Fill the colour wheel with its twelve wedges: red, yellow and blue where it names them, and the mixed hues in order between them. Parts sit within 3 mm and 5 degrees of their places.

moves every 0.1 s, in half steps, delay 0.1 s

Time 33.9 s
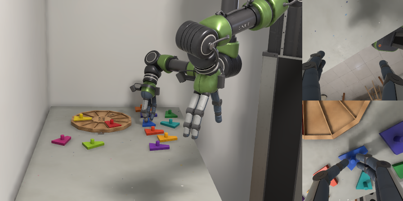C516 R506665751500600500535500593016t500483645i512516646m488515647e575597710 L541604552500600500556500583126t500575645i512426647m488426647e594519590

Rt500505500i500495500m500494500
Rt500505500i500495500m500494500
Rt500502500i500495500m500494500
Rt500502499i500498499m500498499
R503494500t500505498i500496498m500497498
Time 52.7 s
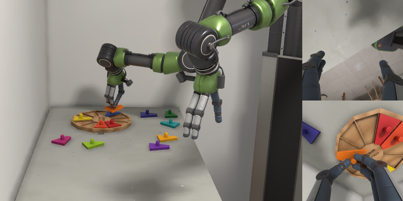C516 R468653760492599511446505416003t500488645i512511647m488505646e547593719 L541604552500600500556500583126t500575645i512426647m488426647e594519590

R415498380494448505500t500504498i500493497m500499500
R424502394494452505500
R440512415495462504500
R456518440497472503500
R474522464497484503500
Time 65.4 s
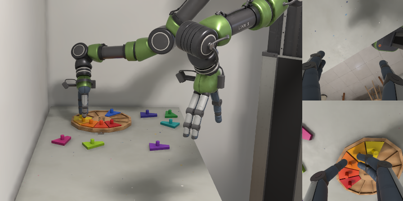C516 R442656733500600503480497598023t500479645i512518646m488519647e520579726 L541604552500600500556500583126t500575645i512426647m488426647e594519590

R548496348497484500500i500502500
R550500344496484498500
R550504344497484500500
R545508356497486500500
R539516377497488500500
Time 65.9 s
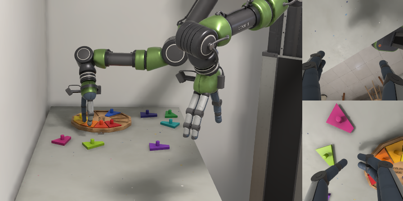C516 R450655703500600502470498595024t500479646i512520646m488520647e531587714 L541604552500600500556500583126t500575645i512426647m488426647e594519590

R531520407497492500500
R522522439497494500500
R512516468
R507508486
hold
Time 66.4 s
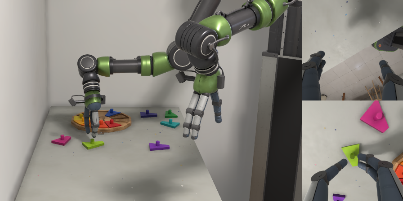C516 R455658685500600501464499593024t500479646i512520646m488520647e535589708 L541604552500600500556500583126t500575645i512426647m488426647e594519590

hold
hold
R501506502
R501516502
R501526502
R501532502t500505500i500496500m500496500
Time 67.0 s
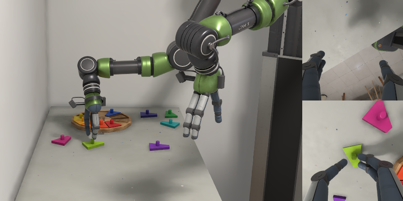C516 R456660684500600500464500593024t500479646i512520646m488520647e535589708 L541604552500600500556500583126t500575645i512426647m488426647e594519590

R501528502i500495500m500495500
R503520500t500506500m500495500
R503510500t500506500i500495500m500495500
Rt500506500i500495500m500495500
Rt500506500i500495500m500495500
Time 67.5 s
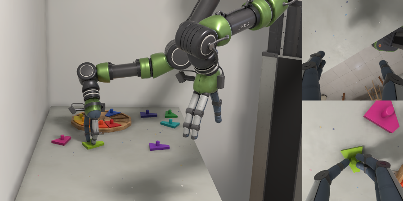C516 R455665684500600500464500593013t500485646i512515646m488515647e533588708 L541604552500600500556500583126t500575645i512426647m488426647e594519590

Rt500506500i500495500m500495500
Rt500501500i500495500m500499500
Rt500503498i500498499m500498499
R504494502t500506497i500497498m500495498
R504484502t500506497i500498498m500496498
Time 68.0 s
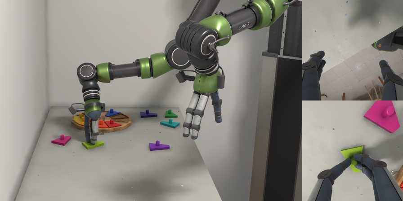C516 R455666684500600500464500593005t500489646i512511647m488511647e533588708 L541604552500600500556500583126t500575645i512426647m488426647e594519590

R504468505t500504499i500498499
R501452510498504501500t500503499
R496444530498510501500
R490440556498520501500
R480450591500532503500
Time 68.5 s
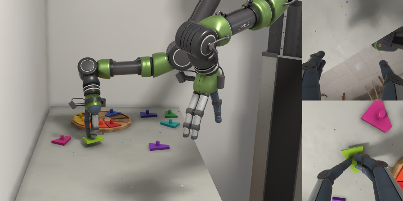C516 R455660685499600500465500594004t500490646i512511646m488511647e535589709 L541604552500600500556500583126t500575645i512426647m488426647e594519590

R474464623498542504500t500504498i500497499
R467480649498552507500
R465490665498556507500
R463494672499558508500
R463496674501560507500t500504498m500495498
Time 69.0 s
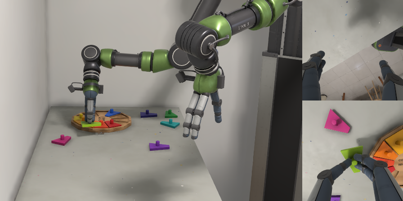C516 R450653709496600499493501600003t500490645i512511646m488511647e536590716 L541604552500600500556500583126t500575645i512426647m488426647e594519590

R464498673501560507500t500505498i500496498
R463496672502560509500
R465500662504556507500i500496499
R469502645504552507500i500497499
R477510617504542505500
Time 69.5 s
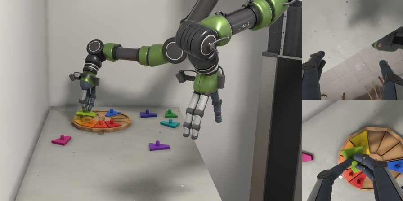C516 R443653740492600501530502595003t500491645i512511646m488511647e533586728 L541604552500600500556500583126t500575645i512426647m488426647e594519590

R485518584503530503500
R491522550503518503500
R498524525
R499516508
hold
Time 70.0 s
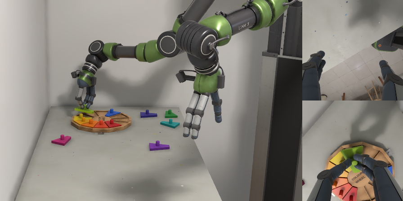C516 R438657761490599505553501585003t500491645i512511646m488511647e528582735 L541604552500600500556500583126t500575645i512426647m488426647e594519590

R503502500
hold
hold
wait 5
R500504497505500496500
R498510494509500492500
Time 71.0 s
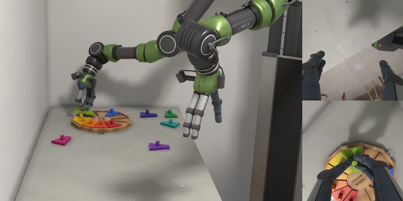C516 R438658761490599505553501585003t500491645i512511646m488511647e528582735 L541604552500600500556500583126t500575645i512426647m488426647e594519590

R499516493
R502516496506500495500
R506512498
R507508499499500496500
R504508502495500491500
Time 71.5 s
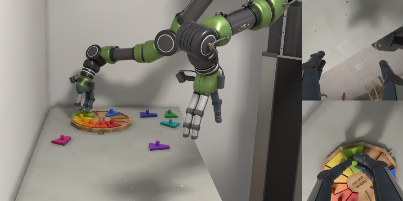C516 R438662760494599510553495585003t500491645i512511646m488511647e526581734 L541604552500600500556500583126t500575645i512426647m488426647e594519590

R501506502494500487500t500503499m500496499
R498506501493500485500t500501500i500499500m500499500
R498504501494500487500t500499500i500501500m500501500
Rt500498500i500502500m500502500
Rt500497500i500504500m500503500
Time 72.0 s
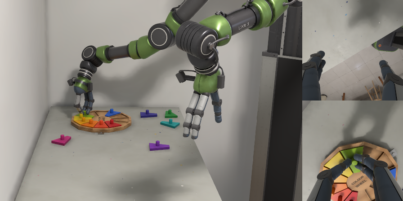C516 R438663760502600505553494585005t500490645i512512646m488512647e520576737 L541604552500600500556500583126t500575645i512426647m488426647e594519590

Rt500495500i500505500m500504500
Rt500489500i500509500m500509500
Rt500489500i500507500m500507500
Ri500504500m500504500
Rt500495500
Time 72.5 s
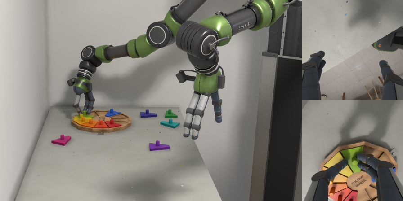C516 R438663760503600505552494585024t500479645i512520646m488520647e518574738 L541604552500600500556500583126t500575645i512426647m488426647e594519590

R503494500
R503486500t500498501
R507474502500496500500t500500501
R511460504500492500500t500502500
R526454506501480502500t500503500
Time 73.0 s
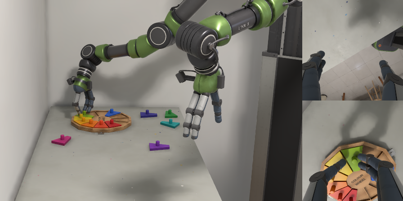C516 R438661760503600505552494585027t500476646i512521646m488520647e519575738 L541604552500600500556500583126t500575645i512426647m488426647e594519590

R549456511504464502500
R577466519510442505500
R603480525519422507500
R623490529526406509500
R635496534535394510500
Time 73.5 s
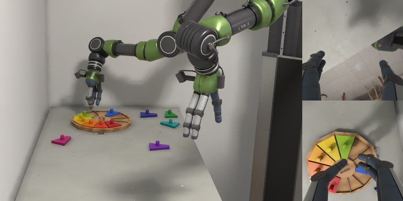C516 R450655764497599512521489597025t500479646i512521646m488520647e529583735 L541604552500600500556500583126t500575645i512426647m488426647e594519590

R641498535538386510500
R645500536541382507500
R646500538541380504500
R646502538540378497500
R646500538535378486500
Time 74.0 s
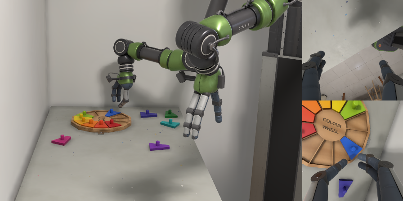C516 R477654771474593527449463578025t500479646i512521646m488520647e553594725 L541604552500600500556500583126t500575645i512426647m488426647e594519590

R646500538529378472500
R645500539522382458500
R643500538511388446500
R642502536502398435500
R638504535494410429500
